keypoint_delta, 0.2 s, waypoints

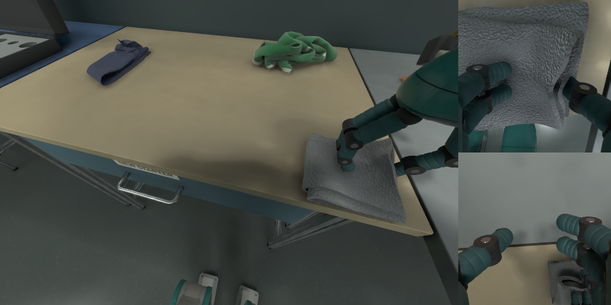R 391 94 150, 0 100 0, -29 0 -96, 39, tips 0 -29 145, 12 27 147, -12 28 146. L 204 184 116, 0 100 0, 95 0 -32, 41, tips 0 30 145, 12 -28 146, -12 -29 147. Base. Head 15 54. Camera 373, 0 81 59, 100 0 0

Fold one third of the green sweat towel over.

R500500500503500510497500490t500494500i500506500m500506500 L508486497496500501504500499t500500500i500501500m500502500 E500500
